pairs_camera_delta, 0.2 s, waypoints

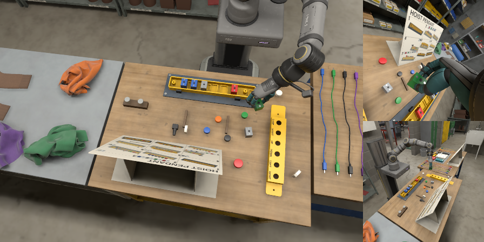R 259 -62 876, 6 38 92, -97 24 -4, 20, tips 13 23 104, 20 55 105, 6 56 105. Base. Camera 1035, -7 -38 -92

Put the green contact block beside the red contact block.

position x=+0 y=-1 z=-1 rotation rx=+0.1 ry=+0.0 rz=+0.0 grip=-15 thumb thumb_x=+2 thumb_y=+23 thumb_z=-8 index index_x=-2 index_y=-12 index_z=-4 middle middle_x=-1 middle_y=-12 middle_z=-4 | base forward=-39 left=-1 turn_left=+0.1
